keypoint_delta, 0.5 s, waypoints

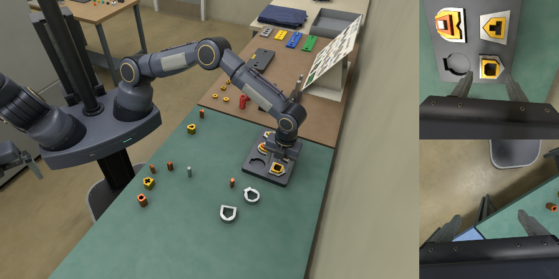R -510 567 380, 0 100 0, 83 0 55, 110. L 238 739 577, 0 100 0, 87 0 -50, 62. Base. Camera 807, 0 72 69, 100 1 0

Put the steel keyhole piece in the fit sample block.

R499500499501501501501500501 L407509410475500463525499541 B500500500
